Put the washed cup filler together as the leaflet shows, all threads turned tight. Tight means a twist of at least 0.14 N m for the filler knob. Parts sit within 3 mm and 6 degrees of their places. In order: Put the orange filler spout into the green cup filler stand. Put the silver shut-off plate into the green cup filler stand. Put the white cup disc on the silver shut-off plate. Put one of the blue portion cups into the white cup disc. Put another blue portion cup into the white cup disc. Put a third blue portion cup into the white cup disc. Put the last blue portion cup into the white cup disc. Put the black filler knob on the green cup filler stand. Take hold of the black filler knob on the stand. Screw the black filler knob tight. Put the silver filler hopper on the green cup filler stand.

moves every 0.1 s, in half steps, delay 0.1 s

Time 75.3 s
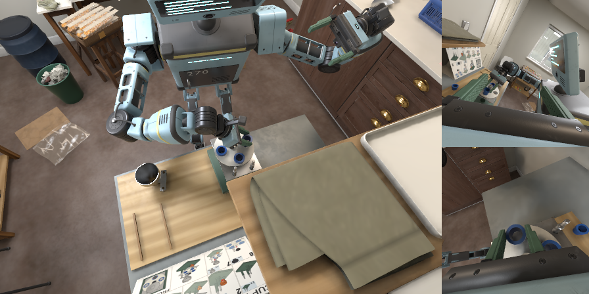C562 R524677357569571512517501401039e413660359 L572608396412507453454468583110e622672458

R500508500
R500510500
R500510500
R500512500
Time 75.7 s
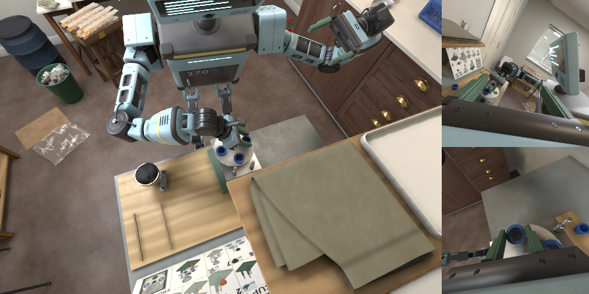C562 R524679357569571512517501401039e412661360 L572608396412507453454468583110e622672458

R500512500
R500512500
R500510500
R500508500
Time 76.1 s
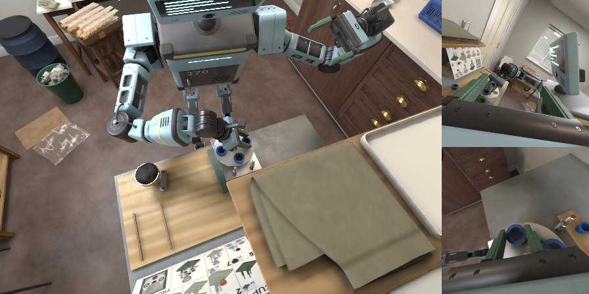C562 R524682357569571512517501401039e412663360 L572608396412507453454468583110e622672458

hold
hold
hold
R500500500500500500511 L495512488500500500460
R500498500 L492528475500500500460
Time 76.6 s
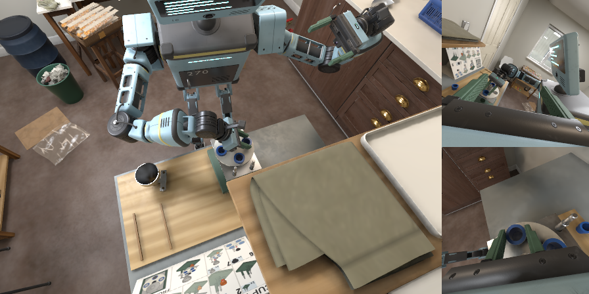C562 R524682357569571512517501401039e412663360 L572608396412507453454468583110e622672458

R494486499 L499548464500500500462
R487470497500502500500 L508564460
R474452493500508500500 L521578456500500497500
R457440492502514499500 L531588456501500492500
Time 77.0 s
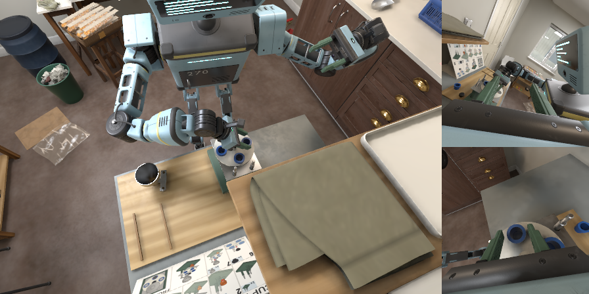C562 R523679357569571512516501401050e411662360 L572617389412507453454468583062e620678457

R434438487500520497500e436464504 L535592455503498487500
R416444484499524498500 L534592453501498486500
R405454486499528498500 L532590447502498483500
R400464487502532499500 L527590441503498482500
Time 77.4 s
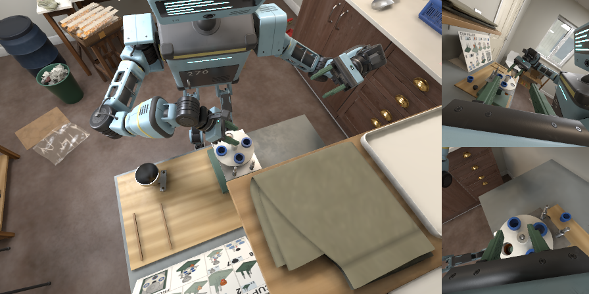C562 R510667354571571502502500400050e398655361 L579637379413514453451471582062e616686457

R396472488502534499500 L519586435502498480500
R394474489500534500500 L509584430502498480500
R394478492499536498500 L497578424503498479500
R393480493499536498500e408480561 L487574422503496479500
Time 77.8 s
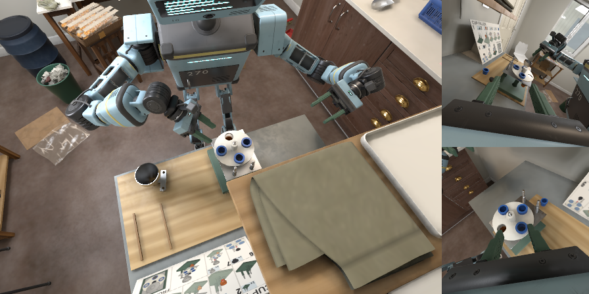C562 R488660352570570484477501403050e378651369 L583656366416526452447477581062e615686453

R391482495500538500500e409478569 L477568420503496479500
R390482496499538498500e416476578 L469564419503496479500
R390484496499538498500 L462558417505496478500
R391482497499538498500 L455554418505496478500
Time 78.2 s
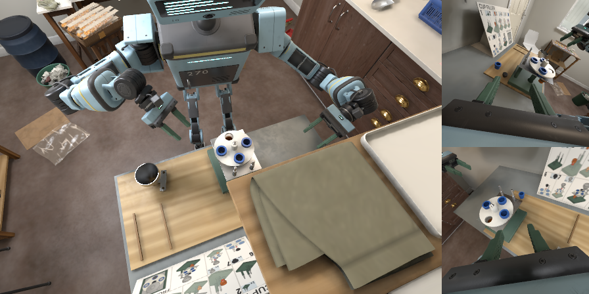C562 R464656351563569464451500413050e359647384 L579672349422540452442484580062e613686442

R389484499502538499500 L449550420503496479500e467506429
R389484499500536500500 L445546421503496479500
R389482499500534500500 L440542422505496481500
R389480501499534498500 L437540425503496482500
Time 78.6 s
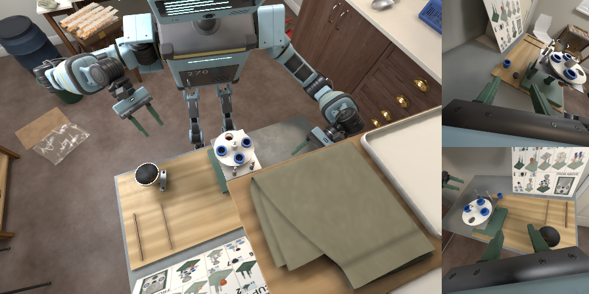C562 R440652350552568448429500430050e344643405 L568684332430554452439490579062e606687427

R389480501499532498500 L433540426504498483500
R392480502498528501500 L431538427503498485500
R401482500500524500500e486488590 L431536433503496485500
R411484499500520500500e493492576 L432536437503496487500
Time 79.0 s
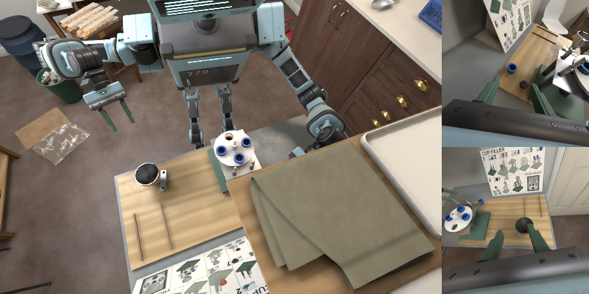C562 R417648351538567437414500449050e337638429 L554693316438564454437496578062e596685412

R426486499500512500500e496496561 L438532445502498490500
R442488499500506500500e499498545 L446532457502500493500
R457492499 L460532468
R472496500498502501500 L473534481
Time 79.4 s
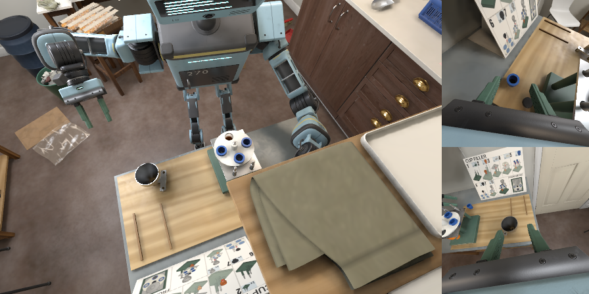C562 R400645350532567433410501457050e337637442 L541701305444569455437499577062e585684402

R487498500 L488526489
L497520497
L500510500
hold
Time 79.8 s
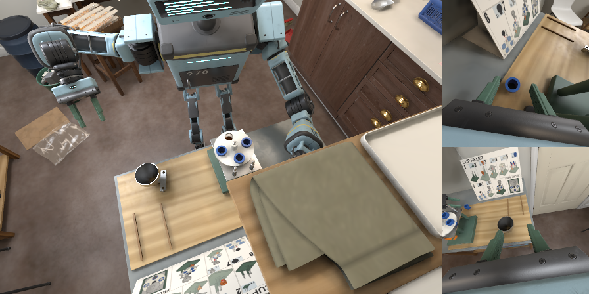C562 R396644350531567432409500458050e337637446 L537707302444569455437499577062e581685400

R500500500
hold
L500502500
L496512495
L489524491499498498500
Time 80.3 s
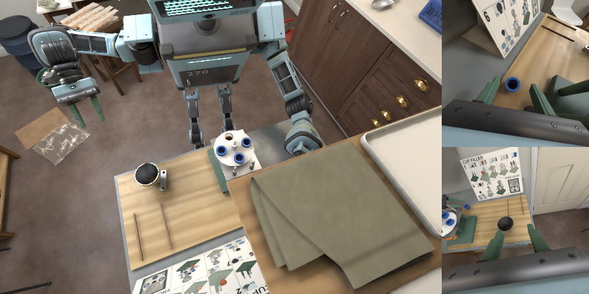C562 R396644350531567432409500458050e337637446 L537708302444569454436500577062e581685400

L487532487
L488534489
L489530491
L492526494
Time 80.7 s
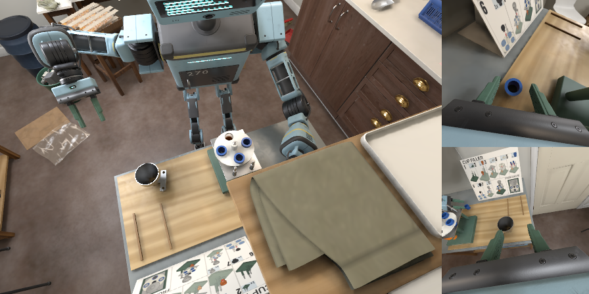C562 R396644350531567432409500458050e337637446 L534715300445570454436500577062e578687399

L496518495
L497514497
L499506498
hold
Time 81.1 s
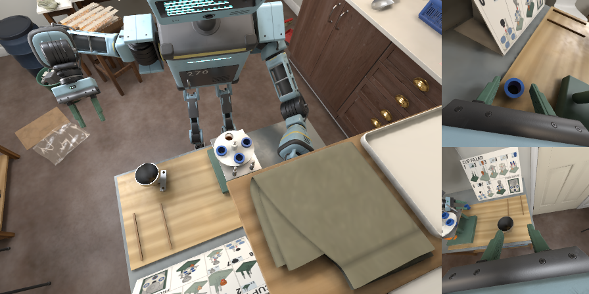C562 R396644350531567432409500458050e337637446 L533718299445570454436500577062e577688399

L500498500500500500473
hold
hold
hold
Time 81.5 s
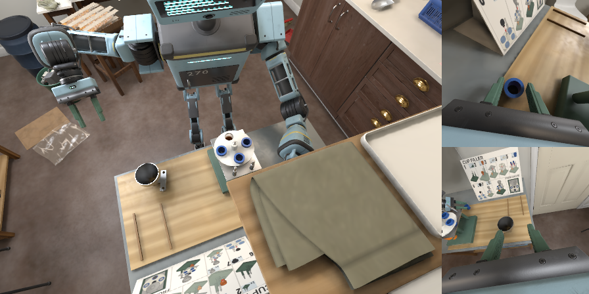C562 R396644350531567432409500458050e337637446 L533718299445570454436500577040e576688399

hold
hold
L500500500500500500495
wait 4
L500486500
L504470502
L512450505500498500500
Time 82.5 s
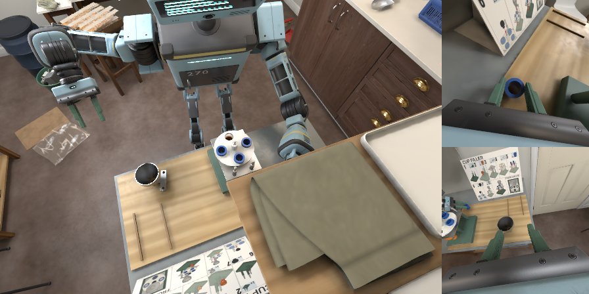C562 R396644350531567432409500458050e337637446 L533716299445570454436500577039e577687399

L524440514500496500500
L541434531500494500500e539492519
L554434549500494500500
L551438567501492502500
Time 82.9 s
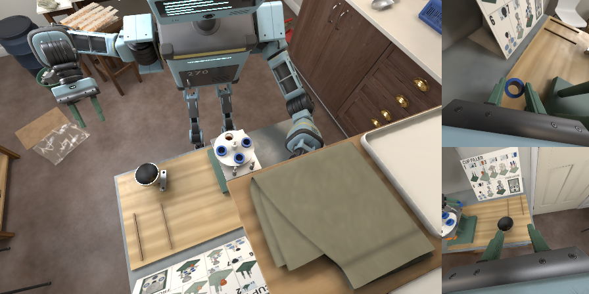C562 R396644350531567432409500458050e337637446 L540703303447570452433501574039e583685401

L541440580501490502500
L522442589500490500500
L507444593500490500500
L490446594501490502500
